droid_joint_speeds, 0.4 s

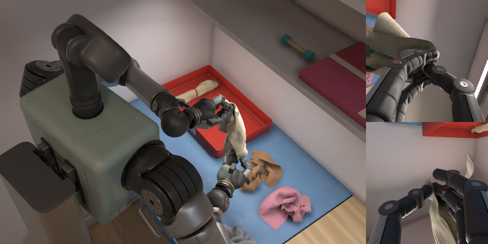R joints -3 45 -54 118 37 -18 -65, 512 -137 211, 93 29 -22, -30 95 0, 0, tips 0 -1 140, 23 17 147, 0 12 149, -23 18 147. L joints 62 13 -84 129 -12 -115 -85, 488 -57 430, 93 -1 -37, 37 -1 93, 0, tips 0 4 145, 23 7 143, 0 -13 148, -23 6 143. Torso joints 891. Base. Camera -284 -606 1349, 50 47 -73, 69 -73 1

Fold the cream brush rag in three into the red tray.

[0.03, 0.12, 0.01, 0.19, -0.03, -0.25, -0.25, 1.00, 0.000, 0.000, 0.000, 0.000, 0.000, 0.000, 0.000, 0.000, 0.000, 0.000, 0.000, 0.000, -0.01, 0.20, 0.02, 0.14, -0.03, 0.23, -0.05, 1.00, 0.000, 0.000, 0.000, 0.000, 0.000, 0.000, 0.000, 0.000, 0.000, 0.000, 0.000, 0.000, 0.000, 0.000, 0.000, 0.000]
